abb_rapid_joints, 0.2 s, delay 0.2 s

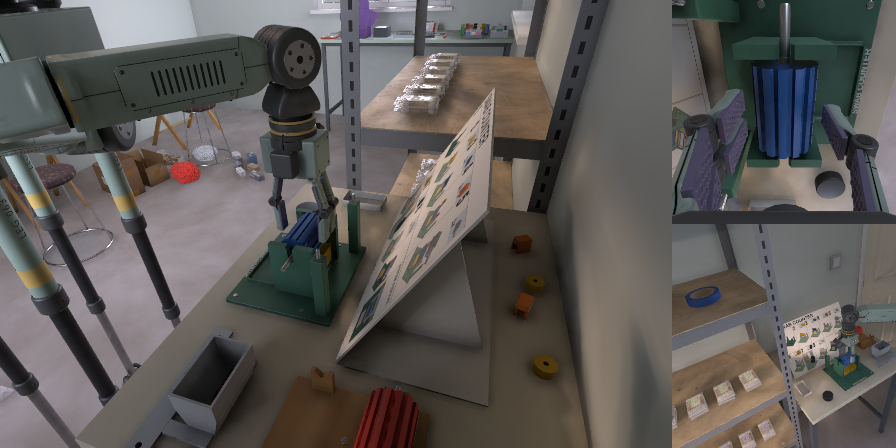R joints 77 106 -81 118 -72 91 -35, 625 -106 110, 0 0 -100, -98 20 0, 65. Torso joints 619. Base. Camera 765 -600 435, -15 83 -54, 99 14 -5
MoveAbsJ [76.6,105.8,-80.5,118.3,-71.6,90.7,-35.4], vmax, fine, tool0;
g_MoveTo 65.0;
Set_torso [618.9];
Set_base [0.0,0.0,0.0];

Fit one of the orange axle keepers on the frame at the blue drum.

MoveAbsJ [76.5,109.9,-74.0,113.9,-65.3,95.9,-37.0], vmax, fine, tool0;
